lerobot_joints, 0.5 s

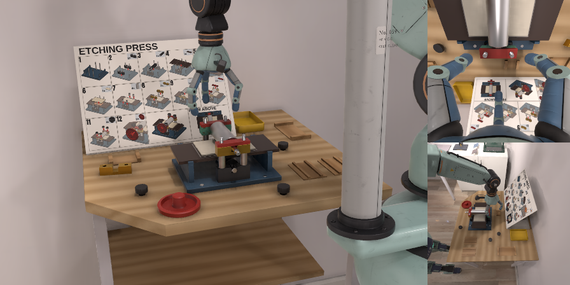R joints -24 38 81 -2 56 -33, 527 236 141, 0 0 -100, 52 85 0, 101, tips 0 -59 147, 51 29 147, -51 29 146. Torso joints 308. Base. Camera -558 561 482, 89 -27 -36, -30 -95 -2
{"j1.pos": -23.9, "j2.pos": 37.9, "j3.pos": 81.2, "j4.pos": -2.3, "j5.pos": 56.1, "j6.pos": -33.2, "grip.pos": 71, "thumb_x.pos": 0.0, "thumb_y.pos": -58.6, "thumb_z.pos": 146.8, "index_x.pos": 50.8, "index_y.pos": 29.0, "index_z.pos": 146.6, "middle_x.pos": -51.1, "middle_y.pos": 29.4, "middle_z.pos": 146.4, "t1.pos": 307.6, "forward.pos": 0.0, "left.pos": 0.0, "turn_left.pos": 0.0}

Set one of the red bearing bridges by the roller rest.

{"j1.pos": -23.7, "j2.pos": 40.5, "j3.pos": 82.4, "j4.pos": -2.4, "j5.pos": 52.2, "j6.pos": -33.3, "grip.pos": 71, "thumb_x.pos": 0.0, "thumb_y.pos": -58.0, "thumb_z.pos": 146.7, "index_x.pos": 51.1, "index_y.pos": 29.2, "index_z.pos": 146.6, "middle_x.pos": -51.4, "middle_y.pos": 29.5, "middle_z.pos": 146.4, "t1.pos": 307.6, "forward.pos": -0.1, "left.pos": -0.1, "turn_left.pos": 0.0}
